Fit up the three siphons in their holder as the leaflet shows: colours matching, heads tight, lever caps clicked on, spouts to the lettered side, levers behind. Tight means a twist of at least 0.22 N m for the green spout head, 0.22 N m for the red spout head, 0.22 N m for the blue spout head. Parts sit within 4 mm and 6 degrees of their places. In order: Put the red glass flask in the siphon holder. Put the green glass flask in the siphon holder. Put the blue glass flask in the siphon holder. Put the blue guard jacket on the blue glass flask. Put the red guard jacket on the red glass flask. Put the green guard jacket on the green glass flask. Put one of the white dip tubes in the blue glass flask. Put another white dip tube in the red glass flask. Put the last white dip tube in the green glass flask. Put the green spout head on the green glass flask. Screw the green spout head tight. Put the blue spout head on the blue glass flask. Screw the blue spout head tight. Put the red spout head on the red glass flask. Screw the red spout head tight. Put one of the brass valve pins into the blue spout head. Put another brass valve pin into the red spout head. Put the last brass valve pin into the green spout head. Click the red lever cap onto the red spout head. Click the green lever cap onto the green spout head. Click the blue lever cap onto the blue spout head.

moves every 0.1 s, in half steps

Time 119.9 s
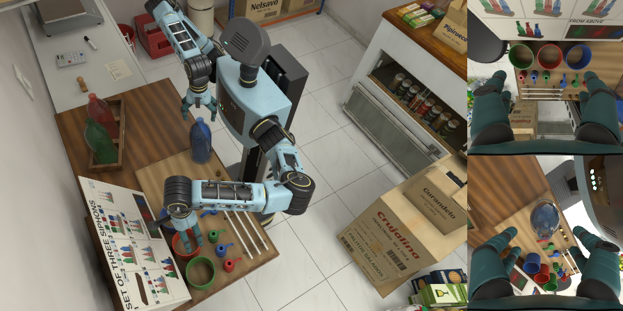C557 R482717434500600500600500501083t518450631i519549631m481549631r481451631e446657502 L479717328500600500449500586112t519566631i519434631m481434631r481566631e552680341

R501522504
R501544504
R501570504
R503586504
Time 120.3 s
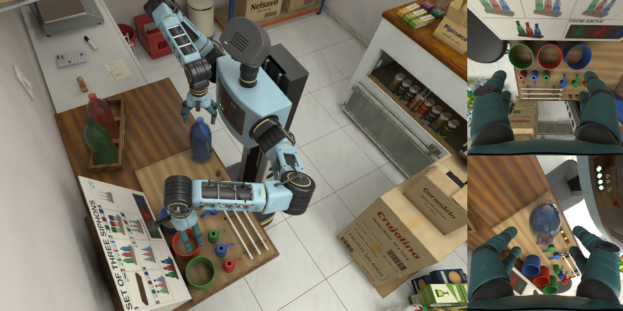C557 R482722434500600500600500501083t518450631i519549631m481549631r481451631e445658501 L479717328500600500449500586112t519566631i519434631m481434631r481566631e552679341

R501594504
R501592504
R503578504
R503560504t500505500i500496500m500496500r500504500e501504480
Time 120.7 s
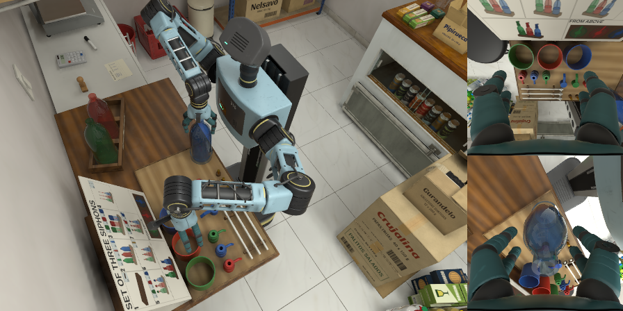C557 R482737434500600500600500501083t518450631i519549631m481549631r481451631e443660497 L479717328500600500449500586112t519566631i519434631m481434631r481566631e552679341

R501538504
R501520504t500505500i500496500m500496500r500504500
Rt500505500i500496500m500496500r500504500
Rt500501500i500496500m500496500r500504500
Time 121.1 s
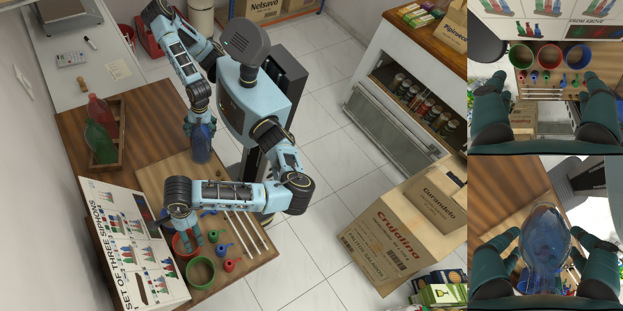C557 R482742434500600500600500501074t518455631i519545631m481545631r481455631e444660495 L479717328500600500449500586112t519566631i519434631m481434631r481566631e552680341

Ri500496500m500501500r500504500
Rt500499500i500496500m500501500r500499500
Rt500502500i500499500m500498500r500501500
Rt500515499i500481498m500479498r500520498
Rt500527496i500463492m500461492r500539492
Rt500535493i500451484m500450485r500550484
Rr500548484
Rm500451484
R499492506
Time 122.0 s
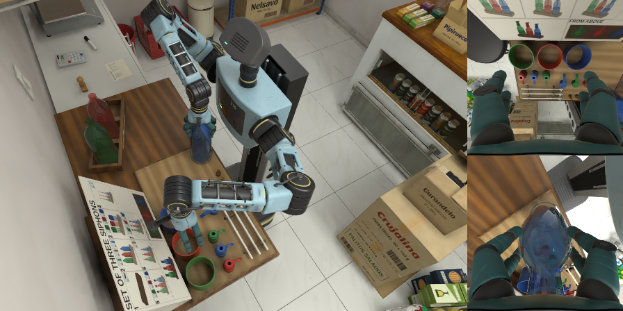C557 R482742434500600500600500501066t519458630i519540631m481543631r481459631e444660495 L479717328500600500449500586112t519566631i519434631m481434631r481566631e552680341

R492476513
R470462531
R442452555
R414446576
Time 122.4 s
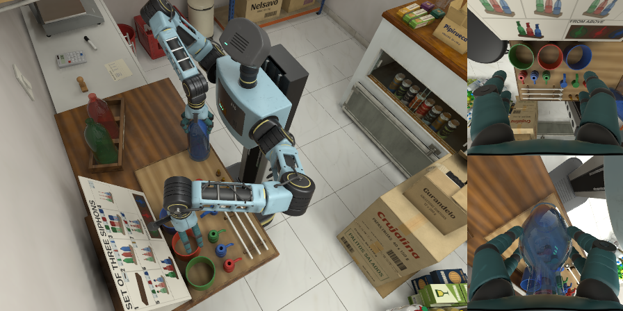C557 R478738438500600500600500501065t520459631i519540631m481543631r481459631e442661503 L479717328500600501449500586112t519566631i519434631m481434631r481566631e552680341

R393450585
R381456585
R376462579
R374464576
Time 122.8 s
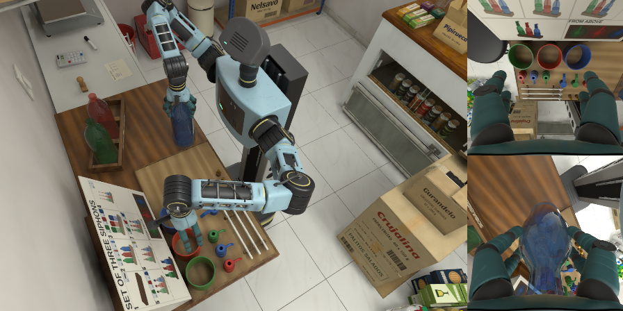C557 R459732451501600499600499501065t520459631i519540631m481543631r481459631e438671525 L478717328500600500449500586112t519566631i519434631m481434631r481566631e552680341

R374466574e504562590
R371470572e507556576
R369472570e507550560
R366474567e505544546
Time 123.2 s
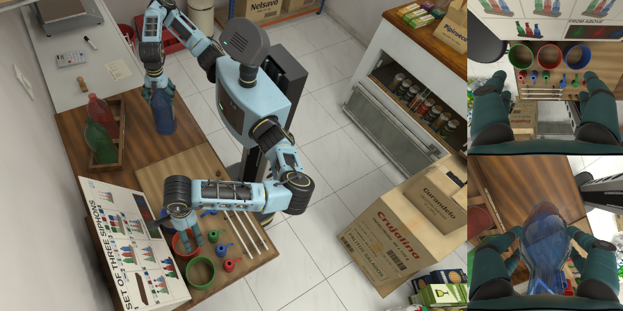C557 R438727462501600499600499501065t520459631i519540631m481543631r481459631e438681539 L478717328500600500449500586112t519566631i519434631m481434631r481566631e552680341

R364476565e503538534
R364480563e501530522
R364482563e500520514
R364486561e494512501
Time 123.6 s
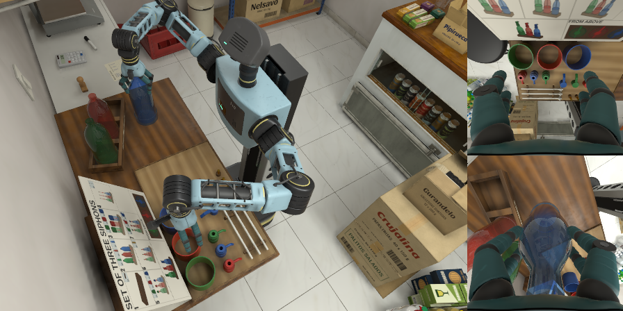C557 R416725472502600499600498501065t520459631i519540631m481543631r481459631e439687544 L478717328500600500449500586112t519566631i519434631m481434631r481566631e552680341

R363490557i501453484m501450484r501548484e491506491
R360496553e485500478
R360500549e481494468
R367506544i501453484m501450484r501548484e478492461
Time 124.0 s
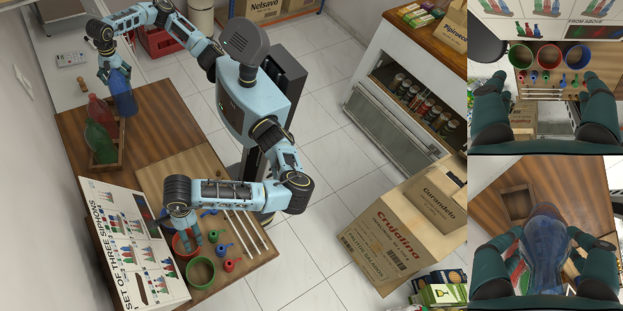C557 R396725480502600499600498501065t520459631i519540631m481543631r481459631e437688541 L478717329500600500449500586112t519566631i519434631m481434631r481566631e552680341

R382510538i501453484m501450484r501548484e475492455
R403512529i501453484m501450484r501548484
R426510519i501453484m501450484r501548484
R451504511i501453484m501450484r501548484
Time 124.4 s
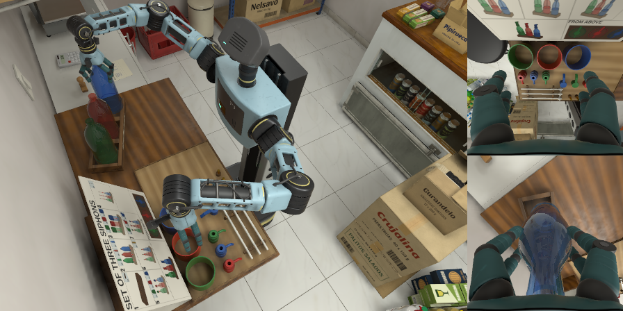C557 R375728486502600500600498501065t520459631i519540631m481543631r481459631e433687535 L478717329500600500449500586112t519566631i519434631m481434631r481566631e552680341

Ri502453484m502450484r502548484
R492494501i502453484m502450484r502548484
Ri502453484m502450484r502548484
Ri502453484m502450484r502548484
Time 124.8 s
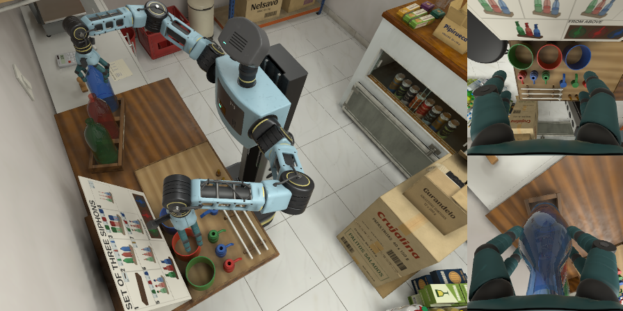C557 R371729487501600500600499501065t520459631i519540631m481543631r481459631e432687533 L478717329500600500449500586112t519566631i519434631m481434631r481566631e552680341

R504492499500500502500i502453484m502450484r502548484
Ri502453484m502450484r502548484
R504498501i502453484m502450484r502548484
R506504501i502453484m502450484r502548484
R506510501i502453484m502450484r502548484
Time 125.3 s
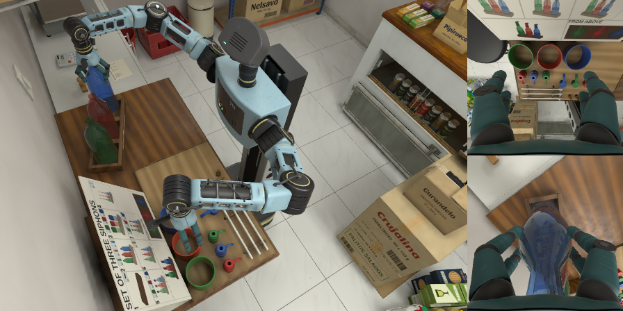C557 R371730487500600500600500501065t520459631i519540631m481543631r481459631e432688533 L478717329500600500449500586112t519566631i519434631m481434631r481566631e552680341

R506514499i502453484m502450484r502548484
R504516499i502453484m502450484r502548484
R504516499i502453484m502450484r502548484
Ri502453484m502450484r502548484
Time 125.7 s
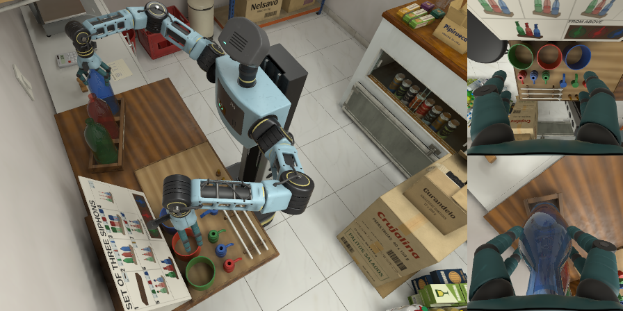C557 R371734487500600500600500501065t520459631i519540631m481543631r481459631e432689534 L478717329500600500449500586112t519566631i519434631m481434631r481566631e552680341

Ri502453484m502450484r502548484
Ri502453484m502450484r502548484
Ri502453484m502450484r502548484
Ri502453484m503450484r502548484
Ri503453484m503450484r503548484
Ri503453484m503450484r503548484
Ri503453484m503450484r503548484
R508492499i503453484m503450484r503548484
Ri503453484m503450484r503548484
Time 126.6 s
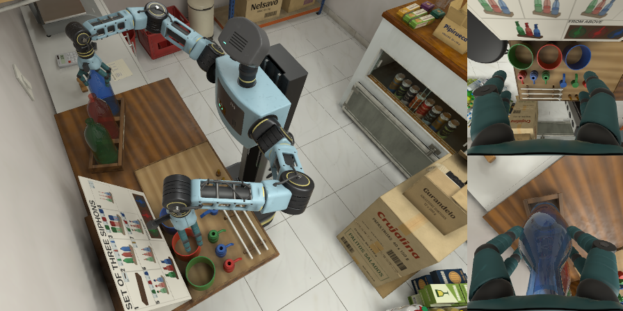C557 R372735487500600500600500501065t520459631i519540631m481543631r481459631e432689534 L478717329500600500449500586112t519566631i519434631m481434631r481566631e552680341

R508490497i503453483m503450484r503548483
Ri503453483m503450484r503548483
Ri503453484m503450484r503548484
R504492499i503453484m503450484r503548484
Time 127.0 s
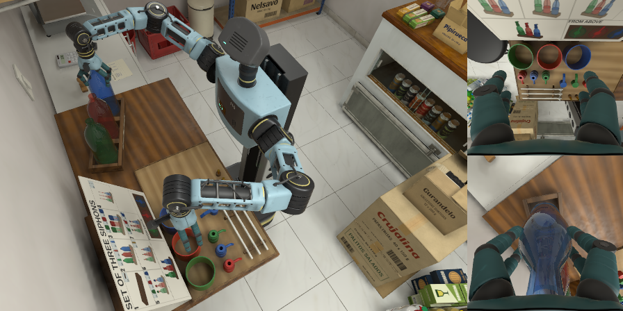C557 R372734487500600500600500501065t520459631i519540631m481543631r481459631e432689534 L478717329500600500449500586112t519566631i519434631m481434631r481566631e552680341

Ri503453484m503450484r503548484
R504498501i503453483m503450484r503548483
R504512501t498531493i503453483m503450484r503548483
R504526501i503453484m503450484r503548484
R504530499i503453484m503450484r503548484
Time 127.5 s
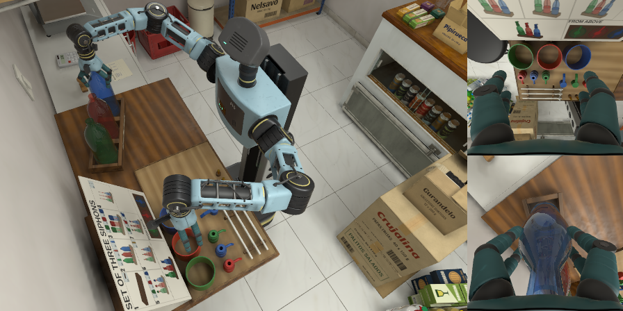C557 R372737487500600500600500501065t519459631i519540631m481543631r481459631e432690535 L478717329500600500449500586112t519566631i519434631m481434631r481566631e552680341

R506528499t499519498i502470494m502468495r502531494
R506518499t500503500i500495500m500494500r500505500
Rt500498500i500502500m500502500r500498500
Rt500496500i500503500m500503500r500497500
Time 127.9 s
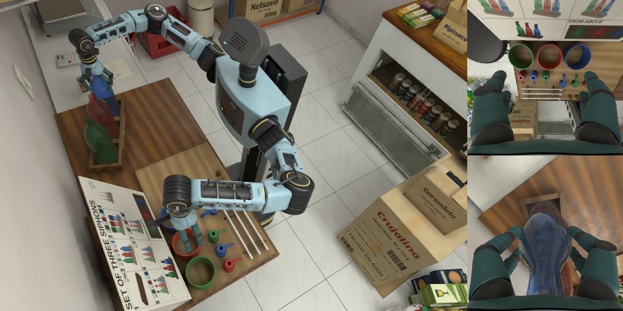C557 R372741486500600500600500501068t520457631i519542631m481544631r481457631e431691536 L478717328500600500449500586112t519566631i519434631m481434631r481566631e552680341

Rt500494500i500506500m500506500r500495500
Rt499495500i500506500r500496500
Ri500504500m500501500r500496500
Rt499500501r500499500
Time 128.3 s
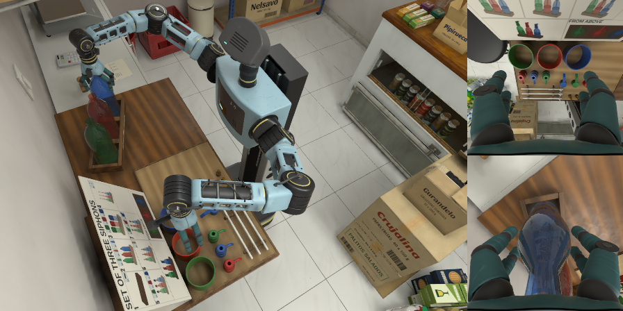C557 R372741487500600500600500501080t519451631i519547631m481548631r481452631e431692536 L478717328500600500449500586112t519566631i519434631m481434631r481566631e552680341

hold
Rt500501500
R500500502
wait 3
R502470502
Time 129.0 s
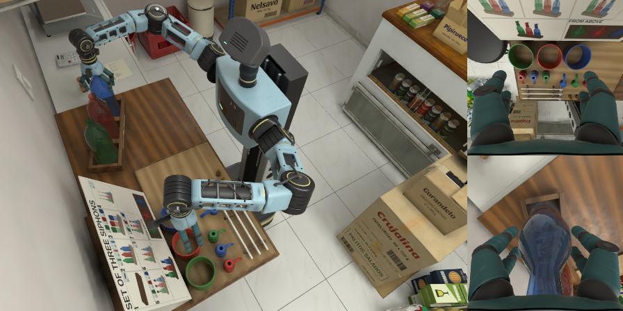C557 R372741487500600500600500501079t519452631i519547631m481548631r481452631e431692535 L478717328500600500449500586112t519566631i519434631m481434631r481566631e552680341

R504440499500496500500t500494500i500506500m500506500r500494500
R507406493504488499500t500486500i500515500m500514500r500486500e500462472
R514386484506480501500e500450462
R527380466510472500500
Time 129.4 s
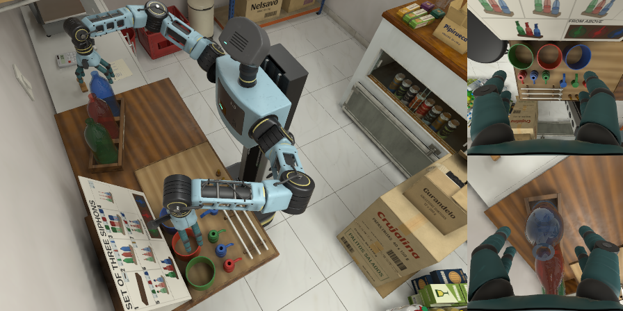C557 R373726485500600502600500508105t519439631i519560632m481560631r481440632e432687533 L478717329500600500449500586112t519566631i519434631m481434631r481566631e552680341

R544388445512466502500
R561414420514460502500
R572444402515456504500
R581474391517450506500
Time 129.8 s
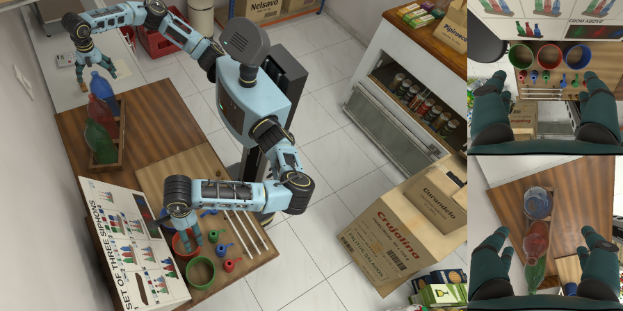C557 R382713472497600509595500530108t519438631i519563631m481562631r481438631e432679525 L479717328500600500449500586112t519566631i519434631m481434631r481566631e552680341

R584496388517444508500
R586512386520438509500e501472439
R586524388520432511500e502474435
R585534390518426513500
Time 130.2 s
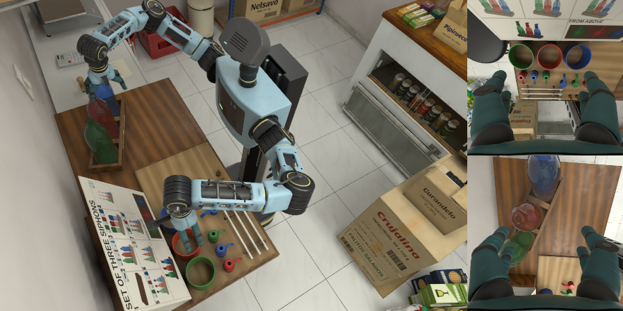C557 R395715454486597518579500561108t519438631i519563631m481562631r481438631e432674515 L479717328500600500449500586112t519566631i519434631m481434631r481566631e552680341

R583540392517422518500
R581544397515420520500
R578546401513418522500
R575546408511418523500
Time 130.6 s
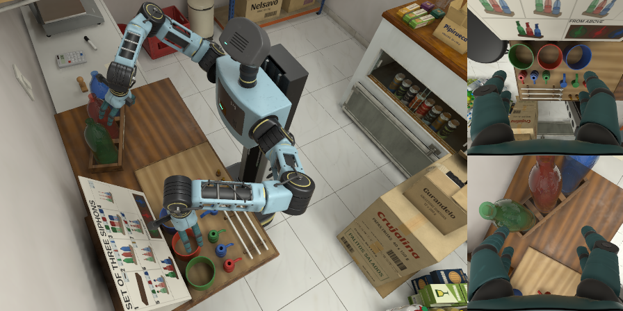C557 R407722437467593517545500589108t519438631i519563631m481562631r481438631e433672505 L479717328500600500449500586112t519566631i519434631m481434631r481566631e552680341

R573546410508416525500
R572548412504416526500e508494456
R570548413502416526500
R570550415498416527500
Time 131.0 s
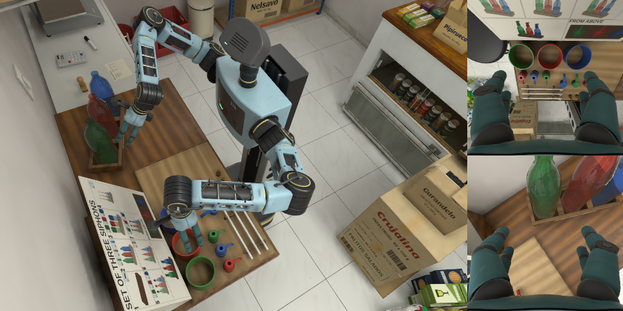C557 R418729422449586501500499600108t519438631i519562631m481562631r481438631e434671497 L479717328500600500449500586112t519566631i519434631m481434631r481566631e552680341

R572552412494416527500
R573554410492416526500
R575556408487416524500
R576556404485418522500
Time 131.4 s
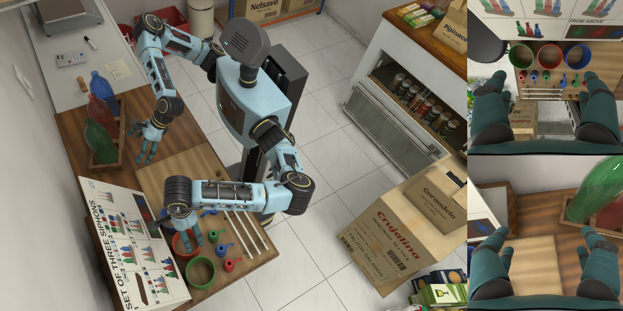C557 R429738406443577472456499590108t519438631i519562631m481562631r481438631e434672490 L479717328500600500449500586112t519566631i519434631m481434631r481566631e552680341

R578558401483422521500e499524452
R578558401482426517500e500528445
R578556399482432515500
R578554399484438513500
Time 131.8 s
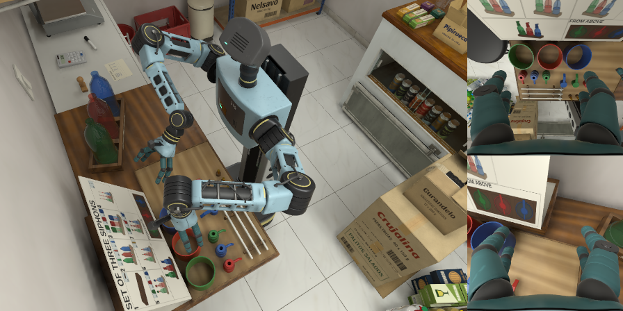C557 R441747388452568445425499566108t519438631i519562631m481562631r481438631e434676481 L479717328500600500449500586112t519566631i519434631m481434631r481566631e552680341

R578552397483444511500
R580548397485450506500
R578544399484456504500e520552428
R573534406486462504500
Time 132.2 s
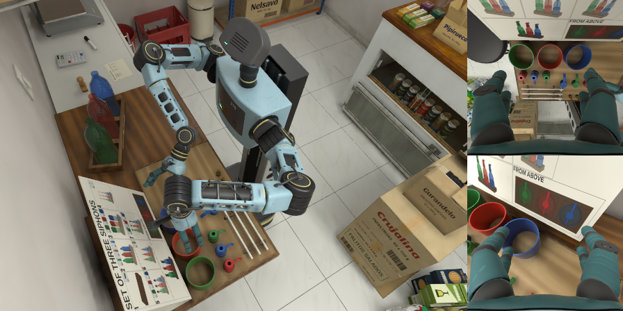C557 R454754371465562429410499543108t519438631i519562631m481562631r481438631e436684469 L479717328500600500449500586112t519566631i519434631m481434631r481566631e552680341

R564526417488468504500
R551514434490476501500
R537508452492484501500
R522504472496490501500
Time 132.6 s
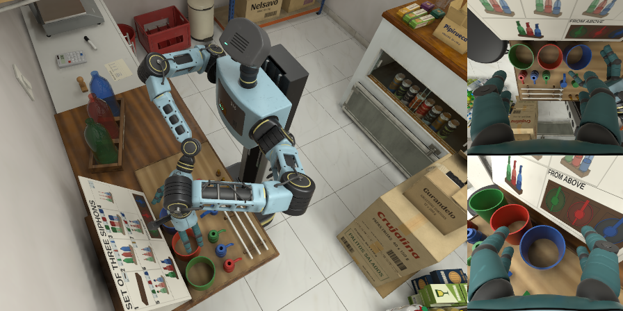C557 R462757360474558423405499532108t519438631i519562631m481562631r481438631e440690461 L479717328500600500449500586112t519566631i519434631m481434631r481566631e552680341

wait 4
R500498502
hold
hold
R499498504
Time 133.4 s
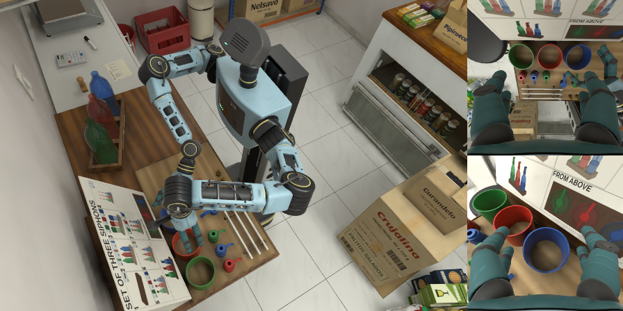C557 R463757358475558422405500530108t519438631i519562631m481562631r481438631e441691460 L479717328500600500449500586112t519566631i519434631m481434631r481566631e552680341

hold
hold
hold
hold
R500520502
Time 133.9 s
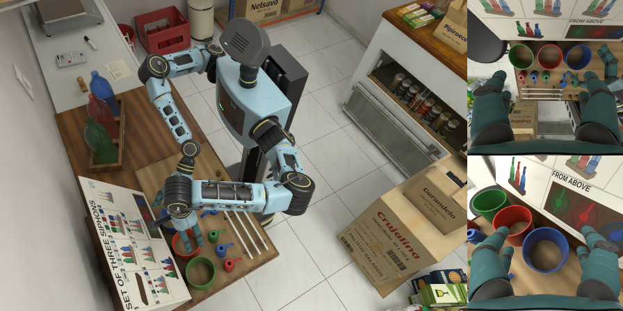C557 R463757359475558422405500530108t519438631i519562631m481562631r481438631e441691460 L479717328500600500449500586112t519566631i519434631m481434631r481566631e552680341

R500542502
R500566502
R501576504498500500500e498554484
R501572504e502550484
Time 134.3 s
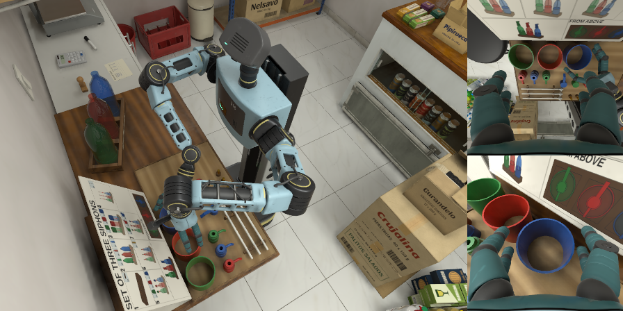C557 R463768358475558422405500530108t519438631i519562631m481562631r481438631e440697458 L479717328500600500449500586112t519566631i519434631m481434631r481566631e552680341

R501558504t500506500i500496500m500495500r500504500
R503536504
R501520504t500505500i500496500r500504500
Rt500505500i500496500m500496500r500504500
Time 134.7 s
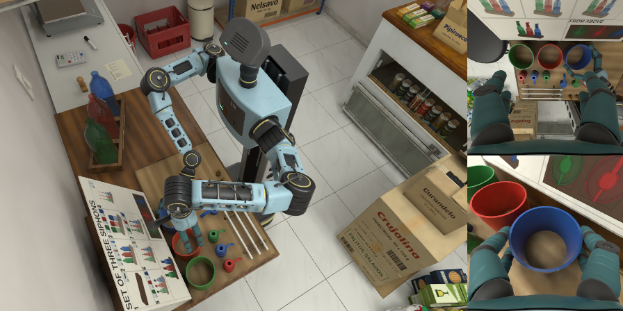C557 R463774359475557422405500530098t519444631i519558631m481557631r481442632e441702456 L479717328500600500449500586112t519566631i519434631m481434631r481566631e552680341

Rt499500500i500496500m500496500r500504500
Ri500501500m500496500r500504500
Rm500496500r500504500
Rm500501500
Rt501502501i500499500m500499500r500501500
Rt501515502i500478502m500479501r500519501
Rt500528500i500458499m500459497r500539497
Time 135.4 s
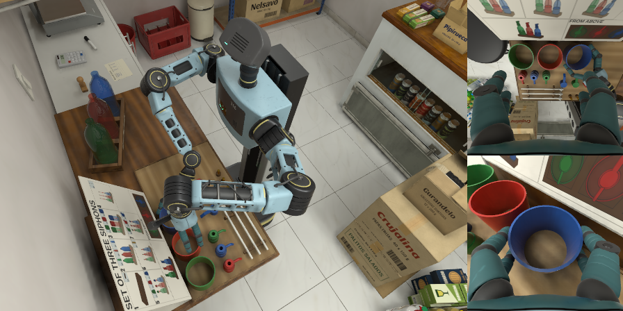C557 R463774359475557422405500530095t519445631i519556632m481553631r481448632e441702456 L479717328500600500449500586112t519566631i519434631m481434631r481566631e552680341

Rt500537497i500446493m500446490r500553490
hold
Rt500534498i500446493m500446490
Rm500446489
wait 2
R499480508
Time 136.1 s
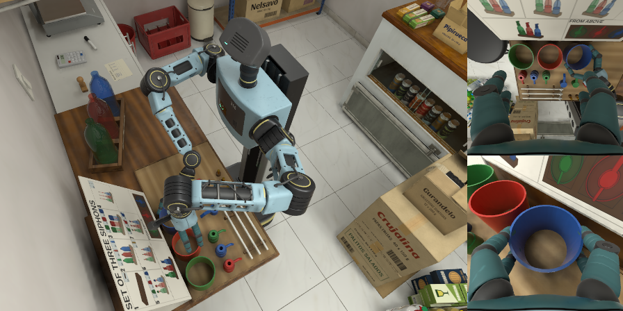C557 R463774359475557422405500530091t519448631i519555632m481552631r481450632e441702456 L479717328500600500449500586112t519566631i519434631m481434631r481566631e552680341

R497460519500502500500
R486438545500508500500
R477426572500512500500e472438553
R464420594500518500500e468430570
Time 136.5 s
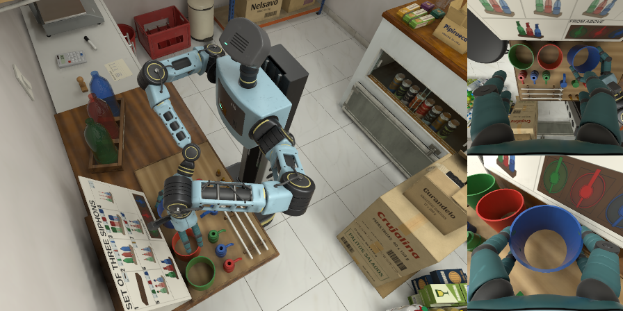C557 R461766364473558423406500533091t519448631i519555632m481552631r481450632e438696461 L479717328500600501449500586112t519566631i519434631m481434631r481566631e552680341

R457418604500520500500e470430579
R449420607500524500500e473434587
R447422605500528500500e477438590
R443424606500532500500e483442591
